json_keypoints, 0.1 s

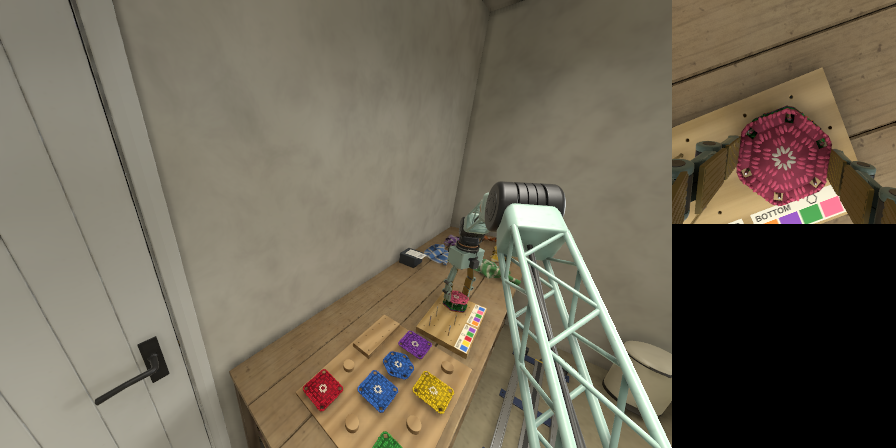R 966 -369 95, 0 0 -100, 30 -95 0, 97. Base. Camera 73 210 776, 94 0 -34, 0 -100 0
{"arm": {"points": [966.6, -369.4, 215.2, 948.6, -313.0, 95.5, 983.5, -425.1, 95.0]}, "base": [0.0, 0.0, 0.000]}

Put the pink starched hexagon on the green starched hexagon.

{"arm": {"points": [965.9, -369.2, 189.8, 949.2, -315.6, 69.9, 982.4, -422.3, 69.7]}, "base": [-0.1, 0.0, 0.000]}
